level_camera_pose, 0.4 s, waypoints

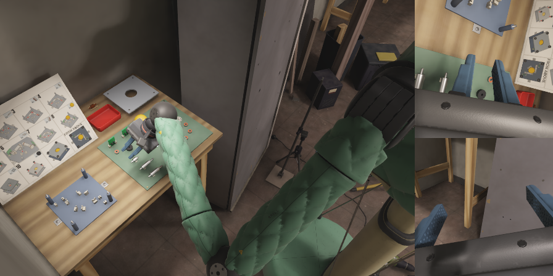R 548 1290 892, -97 14 17, 11 -34 93, 110. L -249 965 707, -63 76 -15, -69 -46 55, 25. Base. Camera 1983, 2 78 63, 100 -3 0
R637823473403514517511466593110 L438741427437576485431454555025 B500500500

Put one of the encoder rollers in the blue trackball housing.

L447755438471593476424493565025
